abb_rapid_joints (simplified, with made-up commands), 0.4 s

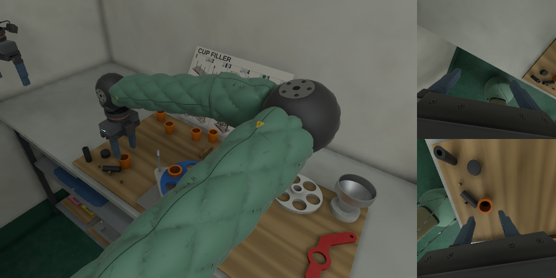R joints 109 30 -109 111 -78 75 1, 686 -14 90, -1 0 -100, 97 -23 -1, 52. L joints 114 64 -101 107 103 -97 43, 714 405 237, 0 0 -100, 0 -100 0, 110. Torso joints 525. Base. Camera 167 -450 647, 75 24 -62, 33 -94 4
T_ROB_R: MoveAbsJ [109.3,29.8,-109.5,111.4,-77.6,75.4,0.7], v10, fine, tool0;
T_ROB_R: g_MoveTo 52.1;
T_ROB_L: MoveAbsJ [114.2,64.1,-100.6,107.4,103.0,-97.4,43.1], v10, fine, tool0;
T_ROB_L: g_MoveTo 110.0;
Set_torso [525.2];
Set_base [0.0,0.0,0.0];

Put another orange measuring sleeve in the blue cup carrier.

T_ROB_R: MoveAbsJ [108.0,28.3,-109.7,110.5,-79.0,74.3,1.7], v60, fine, tool0;
T_ROB_R: g_MoveTo 55.1;
T_ROB_L: MoveAbsJ [114.2,64.1,-100.5,107.4,103.0,-97.4,43.2], v10, fine, tool0;
Set_base [0.1,0.1,0.0];
